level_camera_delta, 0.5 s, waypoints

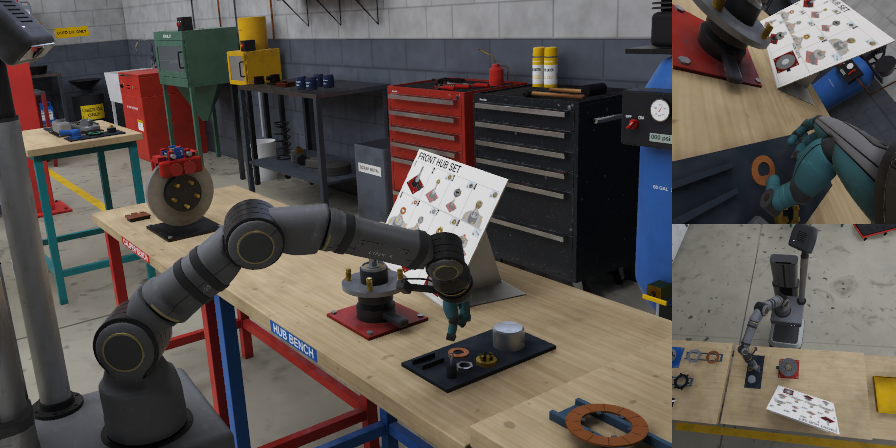R 179 594 1274, 0 100 0, 42 0 91, 31, tips 13 10 91, 13 69 92, 5 37 62. Base. Camera 639, -2 28 96, 100 7 0

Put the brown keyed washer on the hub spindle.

R501541499499498499501t500500500i500501500m500500500 B500500500
